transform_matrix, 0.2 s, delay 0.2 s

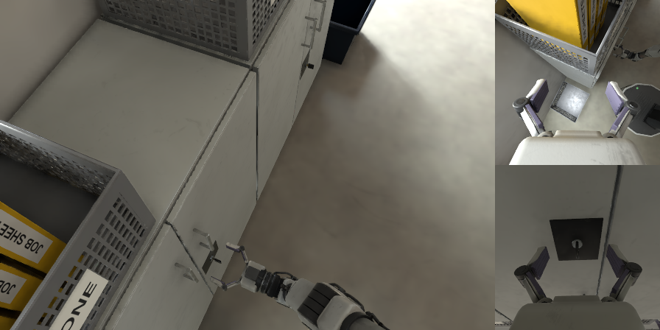R 621 -317 406, 99 16 0, -16 99 0, 96. L 590 223 1133, 48 -48 -73, -81 -56 -16, 96. Camera 382 -147 1540, 27 -38 -89, -84 -55 -2
right matrix: -0.004 -0.164 0.987 0.621 -0.001 0.987 0.164 -0.317 -1.000 -0.001 -0.004 0.406; gripper: 0.096
left matrix: 0.334 -0.810 0.482 0.590 -0.673 -0.563 -0.480 0.223 0.660 -0.164 -0.733 1.133; gripper: 0.096

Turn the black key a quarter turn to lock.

right matrix: 0.004 -0.155 0.988 0.591 -0.032 0.987 0.155 -0.322 -0.999 -0.032 -0.001 0.406
left matrix: 0.333 -0.810 0.483 0.590 -0.673 -0.563 -0.480 0.223 0.661 -0.165 -0.732 1.133
